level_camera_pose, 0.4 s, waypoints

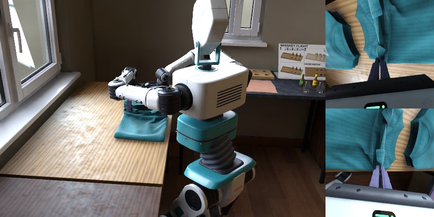R 20 796 1815, 4 95 29, 9 -30 95, 6. L -185 796 1840, -7 95 30, -9 29 -95, 5. Base. Camera 1651, 1 39 92, 100 -2 0
R505699704504595529509470595006 L454699710493595530491529405005 B500500500

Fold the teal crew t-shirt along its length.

R505706709504596528509472596007 L454706715493595529491529405000
